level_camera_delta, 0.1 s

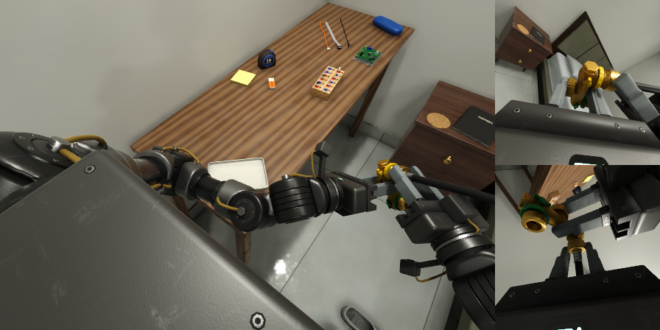R 280 383 258, -16 11 98, -96 -25 -13, 30. L 279 442 278, 96 12 26, 28 -64 -72, 36. Camera 645, 0 81 59, 100 0 0

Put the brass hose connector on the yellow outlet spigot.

R500499498492518520470 L500500502499500501464
